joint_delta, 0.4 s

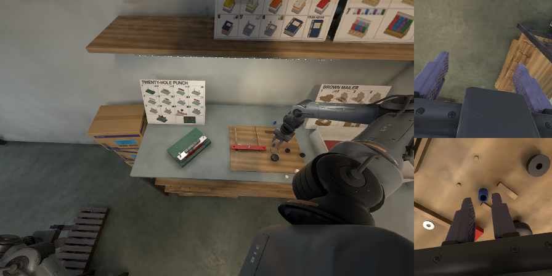R joints 84 117 -125 95 -50 -1 -13, 94 -671 62, 0 0 -100, -98 18 0, 26. L joints 34 6 -4 74 21 -110 14, 604 303 151, 0 0 -100, 58 -82 0, 94. Torso joints 572. Base. Camera 200 -57 811, 30 -44 -85, -82 -57 0

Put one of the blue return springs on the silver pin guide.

R537464411463557504505500 L500499500499500502500500 T501
